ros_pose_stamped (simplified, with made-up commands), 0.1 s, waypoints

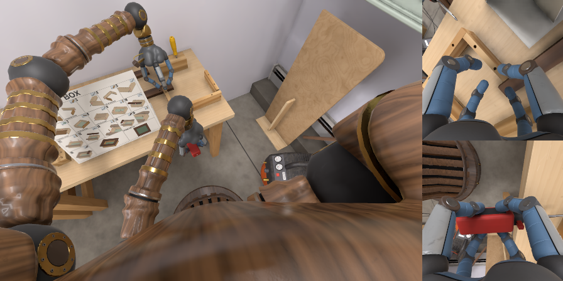R 421 -1 42, 1 0 -100, 82 -57 1, 46, tips 0 -36 176, 30 -9 175, -8 30 174, -33 8 175. L 756 66 118, -34 -7 -94, -19 98 0, 35, tips 0 27 179, 42 0 179, 0 -27 179, -55 0 179. Base. Camera 95 -13 743, 41 -11 -91, -26 -97 0
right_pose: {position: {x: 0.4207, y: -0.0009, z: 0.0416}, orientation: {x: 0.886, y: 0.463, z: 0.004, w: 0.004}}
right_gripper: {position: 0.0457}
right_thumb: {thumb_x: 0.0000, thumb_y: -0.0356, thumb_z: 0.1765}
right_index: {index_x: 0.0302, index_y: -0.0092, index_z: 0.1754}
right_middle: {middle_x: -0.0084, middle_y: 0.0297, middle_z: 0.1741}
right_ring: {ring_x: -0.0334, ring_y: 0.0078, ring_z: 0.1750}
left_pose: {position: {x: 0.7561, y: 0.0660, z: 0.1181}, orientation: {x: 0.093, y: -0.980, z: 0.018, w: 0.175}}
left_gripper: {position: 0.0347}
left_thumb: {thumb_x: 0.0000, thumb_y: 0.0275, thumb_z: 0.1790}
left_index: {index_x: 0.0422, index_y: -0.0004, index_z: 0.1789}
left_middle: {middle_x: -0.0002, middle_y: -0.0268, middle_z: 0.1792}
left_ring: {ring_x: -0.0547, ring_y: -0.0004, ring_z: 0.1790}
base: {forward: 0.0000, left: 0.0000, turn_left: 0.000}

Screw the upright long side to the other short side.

right_pose: {position: {x: 0.4143, y: -0.0036, z: 0.0421}, orientation: {x: 0.886, y: 0.463, z: -0.005, w: 0.008}}
right_gripper: {position: 0.0320}
right_thumb: {thumb_x: 0.0000, thumb_y: -0.0067, thumb_z: 0.1605}
right_index: {index_x: -0.0067, index_y: 0.0006, index_z: 0.1494}
right_middle: {middle_x: -0.0024, middle_y: -0.0073, middle_z: 0.1491}
right_ring: {ring_x: 0.0036, ring_y: -0.0032, ring_z: 0.1520}
left_pose: {position: {x: 0.7553, y: 0.0663, z: 0.1171}, orientation: {x: 0.093, y: -0.980, z: 0.018, w: 0.175}}
left_gripper: {position: 0.0355}
left_thumb: {thumb_x: 0.0000, thumb_y: 0.0281, thumb_z: 0.1793}
left_index: {index_x: 0.0428, index_y: -0.0005, index_z: 0.1792}
left_middle: {middle_x: -0.0002, middle_y: -0.0273, middle_z: 0.1795}
left_ring: {ring_x: -0.0546, ring_y: -0.0003, ring_z: 0.1790}
base: {forward: 0.0002, left: -0.0006, turn_left: 0.000}
